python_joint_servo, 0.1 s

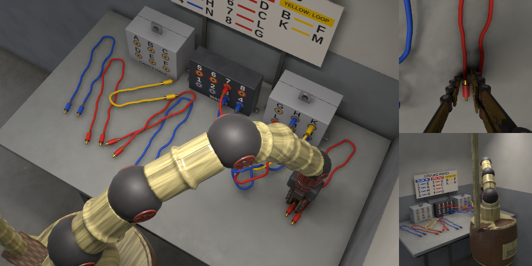R joints 38 45 13 86 1 36 147, 545 -393 21, 0 1 -100, -9 -100 -1, 23. Torso joints 261. Base. Camera -112 -385 1450, 44 23 -87, 50 -86 2
arm.servo_j([0.657, 0.787, 0.225, 1.510, 0.010, 0.622, 2.565])
arm.gripper.move(0.023)
torso.move(0.261)
base.move(0.000, 0.000, 0.000)

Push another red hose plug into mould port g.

arm.servo_j([0.661, 0.778, 0.230, 1.521, 0.008, 0.617, 2.563])
